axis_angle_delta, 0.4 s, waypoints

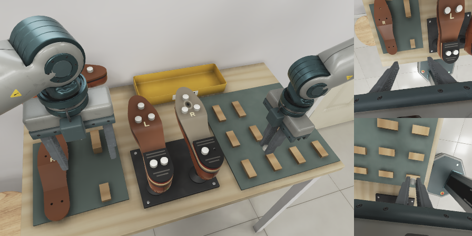R 434 -85 126, 0 0 -100, -98 -18 0, 17. L 368 373 257, 0 -1 -100, 18 -98 1, 83. Base. Camera 77 268 736, 61 -14 -78, -14 -99 7

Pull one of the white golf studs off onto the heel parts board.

right position: 0.8 -5.9 -6.6; rotation: 0.40 -0.52 -0.75 0.6; gripper: 0.0
left position: 0.1 -0.1 0.0; rotation: 0.95 0.31 -0.06 0.1
base: 0.0 0.0 0.0
